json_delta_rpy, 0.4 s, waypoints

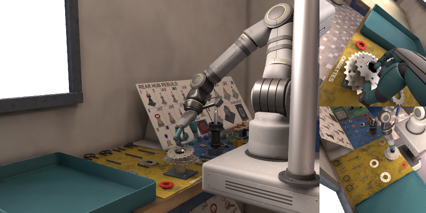R 312 50 888, -16 -1 -99, 25 97 -5, 23, tips 13 15 90, 13 64 91, 5 37 62. Camera -255 859 1147, 64 -76 -13, -77 -64 -1

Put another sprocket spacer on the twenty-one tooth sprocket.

{"arm": {"position": {"x": 3.1, "y": -25.0, "z": -0.8}, "rotation": {"roll": 2.0, "pitch": -2.1, "yaw": 0.0}, "grip": 0.29, "thumb": {"thumb_x": 0.0, "thumb_y": -0.6, "thumb_z": 0.0}, "index": {"index_x": 0.0, "index_y": 0.2, "index_z": 0.4}, "middle": {"middle_x": 0.0, "middle_y": 0.0, "middle_z": 0.1}}}
